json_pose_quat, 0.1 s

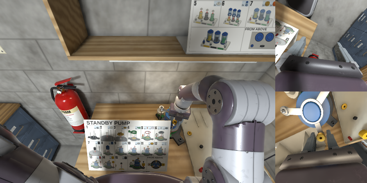R 393 -200 185, 1 1 -100, -24 -97 -1, 35. L 136 387 178, 0 -1 -100, -30 95 -1, 94. Base. Camera 23 2 769, 72 1 -69, 1 -100 0
{"right": {"position": [0.393, -0.200, 0.185], "rotation": [0.004, -0.993, 0.121, -0.005], "gripper": 0.035}, "left": {"position": [0.136, 0.387, 0.178], "rotation": [0.001, 0.151, -0.989, 0.004], "gripper": 0.094}, "base": [0.000, 0.000, 0.000]}

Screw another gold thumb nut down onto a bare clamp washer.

{"right": {"position": [0.393, -0.199, 0.184], "rotation": [0.003, -0.991, 0.132, -0.005]}}
